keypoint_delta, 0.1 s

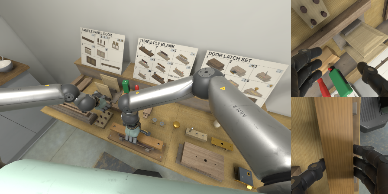R -64 675 250, 2 100 1, -37 1 -93, 39, tips 0 -29 145, 23 28 146, 0 28 147, -23 28 147. L -270 591 444, -4 77 64, -53 -55 64, 62, tips 0 41 145, 23 -38 147, 0 -39 147, -23 -39 147. Base. Head 7 52. Camera 1623, -1 78 62, 100 1 0

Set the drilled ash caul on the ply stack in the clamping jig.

R500504500495500488506500514t500522493i500488498m500487497r500487497 L500500500498497503503502497t500500500i500500500m500500500r500500500 B500500500
